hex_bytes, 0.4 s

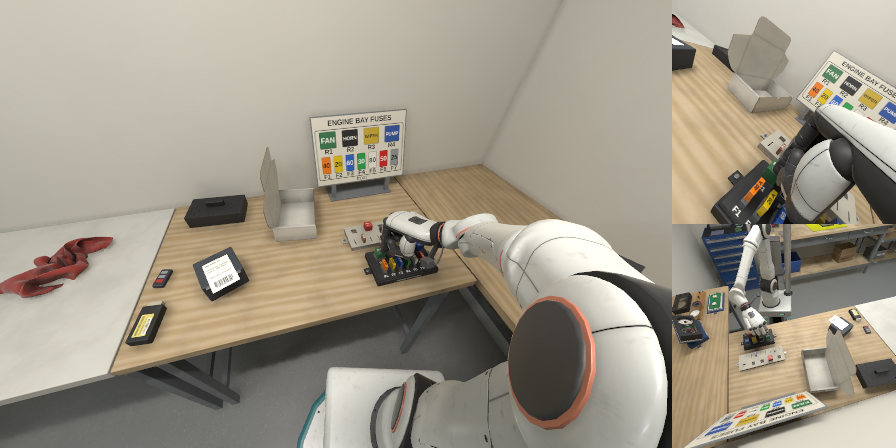R 156 558 465, -24 96 17, -53 -27 80, 0, tips 30 62 114, 25 66 176, 9 62 106, -15 57 94, -31 55 85. Base. Camera 641, 0 69 72, 100 0 0

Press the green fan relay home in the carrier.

80081B7C4800800800FFF8008008008047FF806800800800800800800800800800800800800
